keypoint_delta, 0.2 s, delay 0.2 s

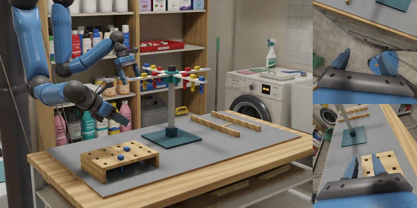R -129 444 1447, 65 59 47, 59 0 -81, 42. L -124 416 2038, 33 92 -21, -71 9 -70, 84. Base. Camera 612, 0 26 97, 100 0 0

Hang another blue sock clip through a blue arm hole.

R504530409502496502502496503 L500500500 B500500500
